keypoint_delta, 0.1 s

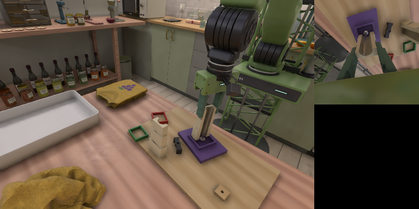R 170 300 407, 0 100 0, -91 0 -41, 46. Base. Camera 437, 3 56 83, 100 -5 0

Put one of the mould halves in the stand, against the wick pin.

R500507500492499497509499504 B500500500
